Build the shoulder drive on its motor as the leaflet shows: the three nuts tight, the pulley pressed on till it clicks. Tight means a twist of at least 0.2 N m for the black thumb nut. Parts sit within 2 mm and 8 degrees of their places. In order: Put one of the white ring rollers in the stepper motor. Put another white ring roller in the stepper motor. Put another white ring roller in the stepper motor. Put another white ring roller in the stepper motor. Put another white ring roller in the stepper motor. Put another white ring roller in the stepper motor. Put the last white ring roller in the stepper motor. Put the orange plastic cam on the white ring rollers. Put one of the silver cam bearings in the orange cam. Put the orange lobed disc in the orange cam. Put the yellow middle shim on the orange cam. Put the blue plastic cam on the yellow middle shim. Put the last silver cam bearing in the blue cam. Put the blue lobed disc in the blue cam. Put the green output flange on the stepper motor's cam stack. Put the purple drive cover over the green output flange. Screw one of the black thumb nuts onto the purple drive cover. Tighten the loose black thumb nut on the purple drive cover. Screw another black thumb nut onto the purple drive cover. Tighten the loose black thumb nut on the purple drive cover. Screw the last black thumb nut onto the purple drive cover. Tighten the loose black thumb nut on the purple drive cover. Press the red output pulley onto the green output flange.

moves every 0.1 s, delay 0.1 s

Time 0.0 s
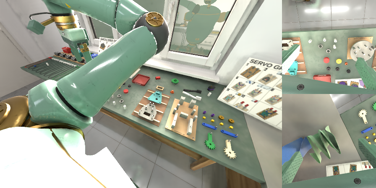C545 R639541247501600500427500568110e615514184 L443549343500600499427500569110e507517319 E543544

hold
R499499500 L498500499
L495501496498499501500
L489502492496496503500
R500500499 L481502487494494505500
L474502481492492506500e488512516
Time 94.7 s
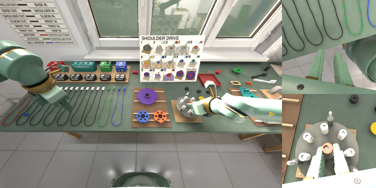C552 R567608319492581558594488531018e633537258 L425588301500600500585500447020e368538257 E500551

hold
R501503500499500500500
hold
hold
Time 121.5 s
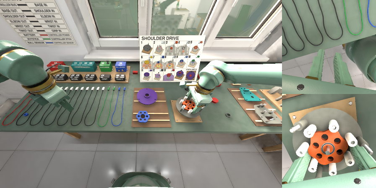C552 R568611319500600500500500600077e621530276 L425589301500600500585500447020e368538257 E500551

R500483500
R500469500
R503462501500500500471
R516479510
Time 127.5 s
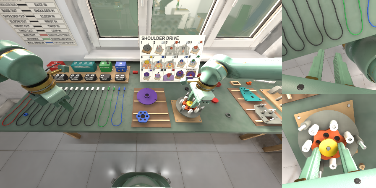C552 R567606319500600500500500600035e620527276 L425588301500600500585500447020e368538257 E500551

R500505500
R500505500
R500504500
R500503500
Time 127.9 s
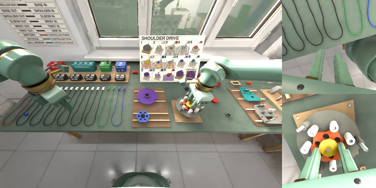C552 R567608319500600500500500600035e620528276 L425588301500600500585500447020e368538257 E500551

R500502500500500500514
R500501500500500500505
hold
hold
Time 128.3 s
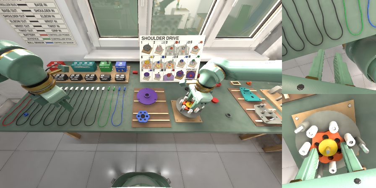C552 R567609319500600500500500600040e620528277 L425588301500600500585500447020e368538257 E500551

R500499499
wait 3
R500492499 L492501500500502500510
R500482498 L481503502500505500500
R503469493 L467506503500509500500
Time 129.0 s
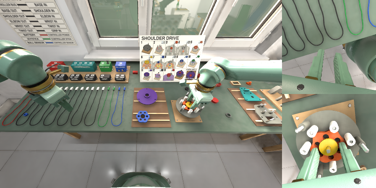C552 R567606318500600500500500600040e621527275 L423589302500600500583500445030e367538254 E500551

R507462486 L455509505500513500500
R512465475 L449510505500514500500
R516472466 L447510506500515500500
R517478466 L447510506501515500500
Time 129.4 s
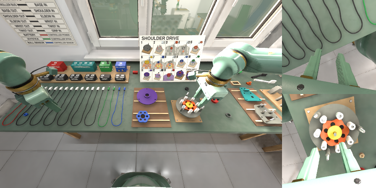C552 R571592311500600500500500600040e628522264 L403593304500600499571499430030e364539242 E500551

R514483471 L446511506501515501500
R509489480 L447511507500515501500
R506493488 L446511507500515501500
R503497494 L447510506501515501500
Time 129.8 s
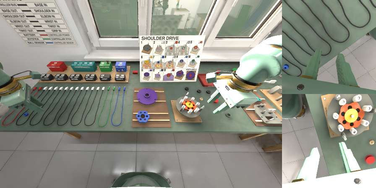C552 R576585300499600501500499600040e632524255 L382597307500600500555499417030e363539238 E500551

L447510506501515500500
L447510507500515500500
L447510507500515501500
L448512507501514501500
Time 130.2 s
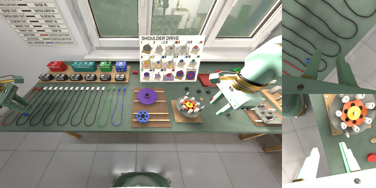C552 R577585299500600500500500600040e633524254 L356603310501600499532499405030e363540240 E500551

L452515506501513501500
L465521505501510501500
L480526504500506501500e505503517
L490522502500503501500e504503510
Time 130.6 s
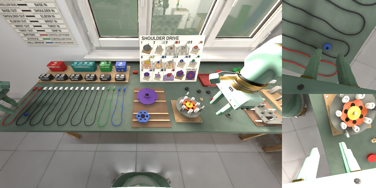C552 R577585299500600500500500600040e633524254 L338611312501600500515500401030e365542248 E500551

L497513501501501501500
L500507500
hold
hold
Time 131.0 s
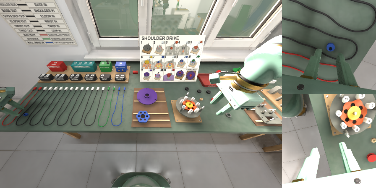C552 R577585299500600500500500600040e633524254 L336617313500600500514500401030e365543249 E500551

hold
L501503499
L502508499500501500500
L502513499
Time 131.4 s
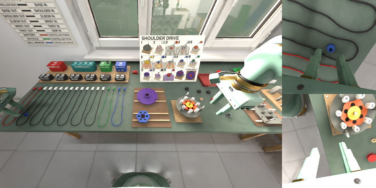C552 R577585299500600500500500600040e633524254 L337619313500600500513500401030e365544249 E500551

L501515498
L501511499
L500505499
L500502500
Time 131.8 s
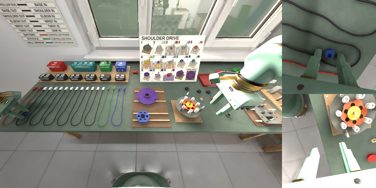C552 R577585299500600500500500600040e633524254 L337624312500600500513500401030e366545250 E500551

L500502500
hold
hold
L500499499500500500484
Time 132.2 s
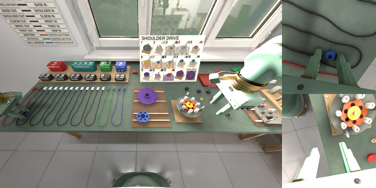C552 R577585299500600500500500600040e633524254 L337624313500600500513500401030e366546250 E500551

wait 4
L500500500500500500495
hold
hold
L500492499
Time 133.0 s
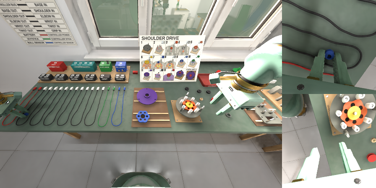C552 R577585299500600500500500600040e633524254 L337624313500600500513500401017e366546251 E500551

L501482499
L507468500
L515459500
L528462500
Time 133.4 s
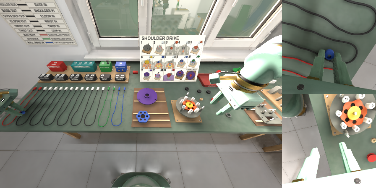C552 R577585299500600500500500600040e633524254 L339614313500600500513501401017e364542245 E500551

L540472500
L548482500
L553489501
L554492501
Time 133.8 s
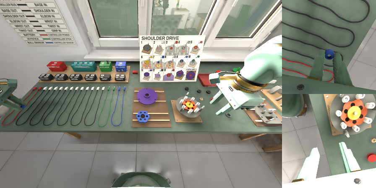C552 R577585299500600500500500600040e633524254 L354604313499600501513501401017e363540241 E500551

L554493501
L554493501
L554493501
L554493501
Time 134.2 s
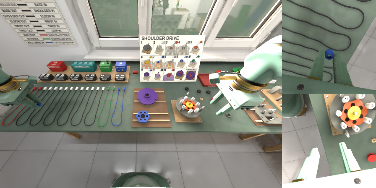C552 R577585299500600500500500600040e633524254 L380600313499600500513500401017e364540243 E500551

L555493501e504497518
L554492501
L554492501
L554493500
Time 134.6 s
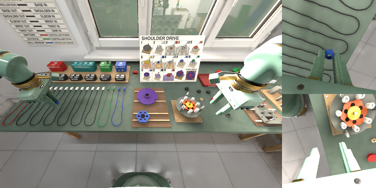C552 R577585299500600500500500600040e633524254 L404597314499600500513500401017e367539254 E500551

L554493501
L553492501
L553492501
L553493501e524497537
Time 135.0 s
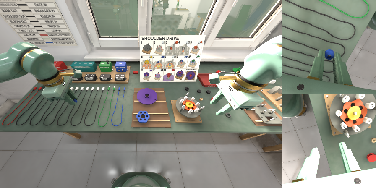C552 R577585299500600500500500600040e633524254 L425594314500600500513500401017e372539265 E500551

L553493501
L552492501
L550493500
L543494500
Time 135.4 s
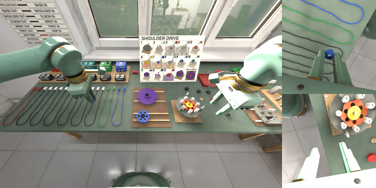C552 R577585299500600500500500600040e633524254 L448591315500600500513500401017e384538281 E500551

L535494500
L525496501
L514498500
L506499500
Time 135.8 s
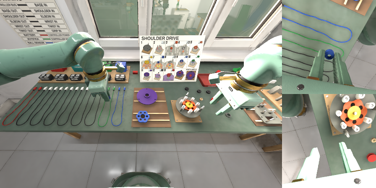C552 R577585299500600500500500600040e633524254 L464589315500600500513500401017e395538291 E500551

hold
hold
hold
B500499501
L500499499 B499496502
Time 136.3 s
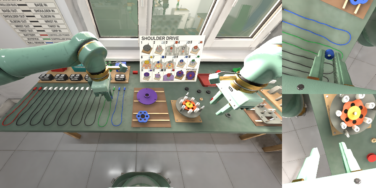C552 R577585299500600500500500600040e633524254 L465589315500600500513500401017e397538292 E500551

B499491504
B498486506
B497482509
B497477511
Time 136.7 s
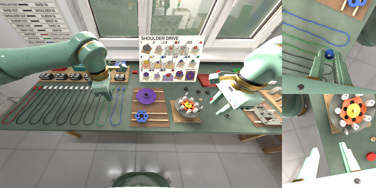C552 R577585299500600500500500600040e634524254 L466589315500600500513500401017e397538291 E500551

B497472512
R501500500 B496469514
B495465516
B495461518
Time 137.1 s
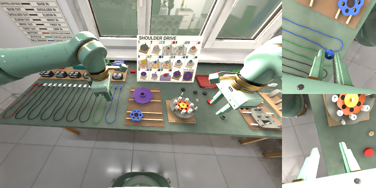C552 R577585299500600500500500600040e635524254 L465589315500600500513500401017e398538291 E500551

B495457520
B494453522
B494451523
B494448524
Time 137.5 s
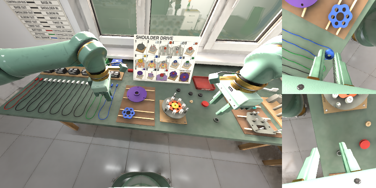C552 R577585299500600500500500600040e635524255 L465589315500600500513500401017e399538290 E500551

B494446525
B493444526
B493442526
B493441527
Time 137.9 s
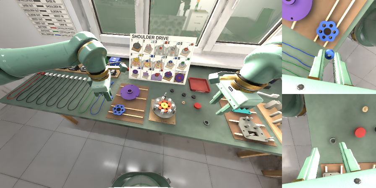C552 R577585299500600500500500600040e636524255 L466589315500600500513500401017e399538290 E500551

B493442527
B493439528
B493440527
B493441527
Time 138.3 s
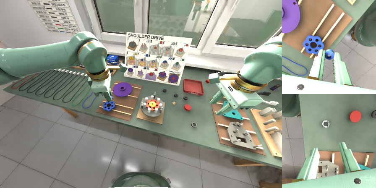C552 R577585299500600500500500600040e635524255 L465588315500600500513500401017e399538290 E500551

B493441527
B493443526
B494444525
B494445525
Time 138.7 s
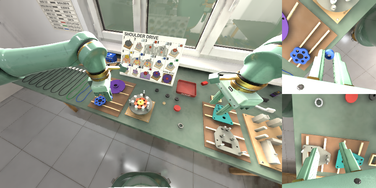C552 R577585299500600500500500600040e636524255 L466589315500600500513500401017e399538291 E500551

B494449524
B494451523
B494454521
B494457520
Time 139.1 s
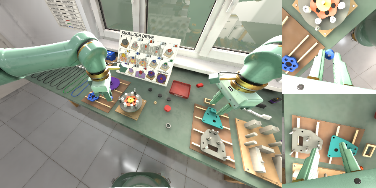C552 R577585299500600500500500600040e635524255 L466589315500600500513500401017e399538291 E500551

B495461518
B496465516
B496468515
B496472513
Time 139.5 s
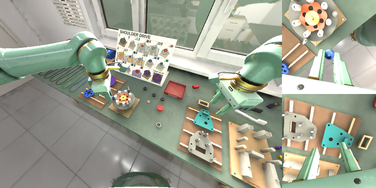C552 R577585299500600500500500600040e634524254 L465589315500600500513500401017e398538291 E500551

B497477510
B498482508
B498486506
B499491504
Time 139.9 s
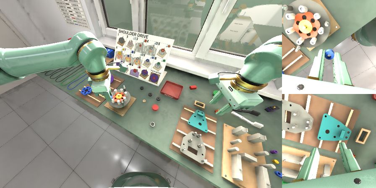C552 R577585299500600500500500600040e633524254 L465589315500600500513500401017e397538291 E500551

B499496502
hold
hold
hold
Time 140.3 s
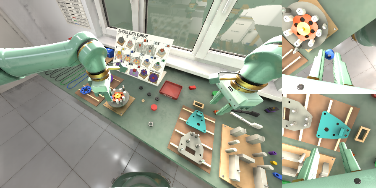C552 R577585299500600500500500600040e633524254 L466589315500600500513500401017e397538292 E500551

L500501501500493500500
L500503504500484500500
L501505507500472500500
L502507509500461500500
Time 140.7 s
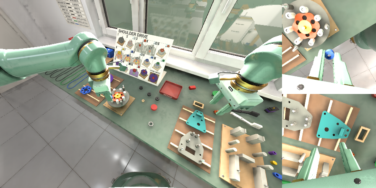C552 R577585299500600500500500600040e633524254 L466590316500600500530500405017e398540292 E500551

L502509511501456500500
L502509512501454500500
L502509512500453500500
L502509512500453500500
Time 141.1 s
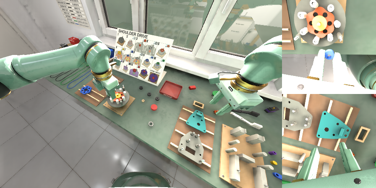C552 R577585299500600500500500600040e633524254 L467593321500600500584499445017e400546294 E500551

L501509511501453500500
L501509512501453500500e508519501
L502509512500453500500
L502509511500453501500e509511502
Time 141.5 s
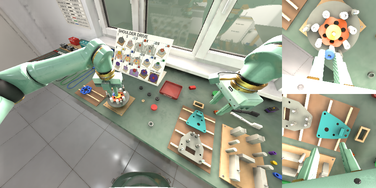C552 R577585299500600500500500600040e633524254 L467598327501600500599499514017e404554294 E500551

L501508511501454501500e507506502
L502508511501455500500e506504502
L501507510501462500500e504501503
L501506508501469500500e503500502
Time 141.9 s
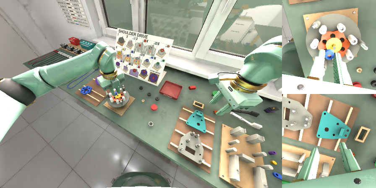C552 R577585299500600500500500600040e633524254 L468602332500600500567500574017e407556295 E500551

L501504505500478500500e503501501
L501502502500487500500
L500500500500494500500
hold
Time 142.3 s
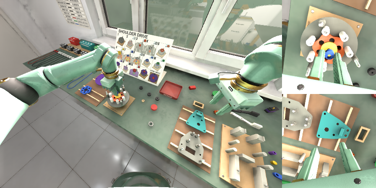C552 R577585299500600500500500600040e633524254 L468604334500600500543500590017e408556296 E500551

L500499500
hold
hold
L499500499500501500500
L499501499500502500500
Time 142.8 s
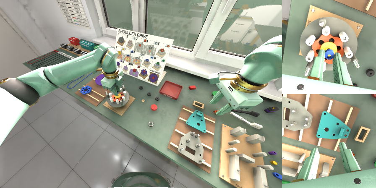C552 R577585299500600500500500600040e633524254 L468603334500600500543500590017e408556296 E500551

L499503500
L499504500501501500500
L500504499
L500503499
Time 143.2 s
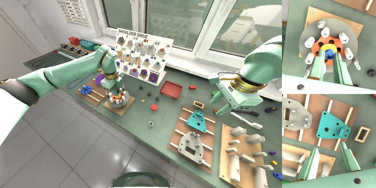C552 R577585299500600500500500600040e633524254 L468605334500600501545500589017e407557295 E500551

hold
L500501500
hold
hold
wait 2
